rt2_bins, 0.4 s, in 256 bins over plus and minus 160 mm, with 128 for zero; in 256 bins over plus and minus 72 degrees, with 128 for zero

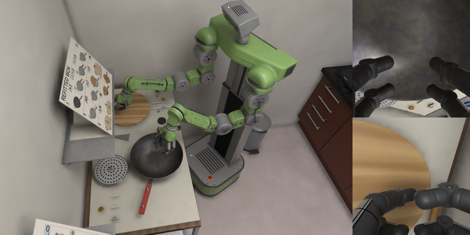R 606 -376 118, 37 -25 -89, 87 -25 43, 0, tips 0 0 147, 18 11 108, -18 11 108, -18 -11 108. L 546 52 157, 39 4 -92, -11 99 0, 39, tips 18 27 147, 18 -28 147, -18 -27 146, -18 27 147. Base. Camera 924 671 1327, -38 -50 -78, -82 58 2

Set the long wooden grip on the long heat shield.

0 134 91 120 143 112 81 255 128 128 128 128 128 128 128 128 128 128 128 128 128 128 128 128 128 128 176 128 128 128 128 128 128 128 128 128 128 128 128 128 128 128
